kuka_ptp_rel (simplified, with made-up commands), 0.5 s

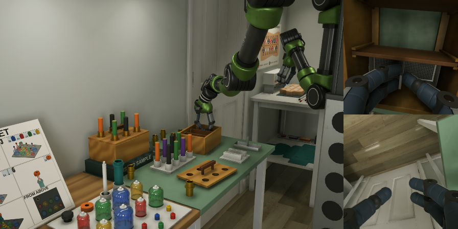R joints 31 -6 140 -32 -98 -126, 364 -450 285, 26 -8 -96, 9 99 -6, 25, tips 0 -22 145, 12 20 146, -12 21 147. L joints -37 33 50 -30 -65 -118, 582 -112 63, -11 -3 -99, 95 29 -11, 0, tips 0 10 145, 12 -7 147, -12 -7 147. Torso joints 721. Base. Camera -457 1144 554, 69 -68 -25, -70 -71 0

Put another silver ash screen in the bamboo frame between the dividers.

R: GRIP(25.1)
L: GRIP(12.3)
L: SET_thumb({thumb_x 0.0, thumb_y 5.7, thumb_z 0.2})
L: SET_index({index_x 0.0, index_y -7.1, index_z 0.2})
L: SET_middle({middle_x 0.0, middle_y -7.1, middle_z 0.2})
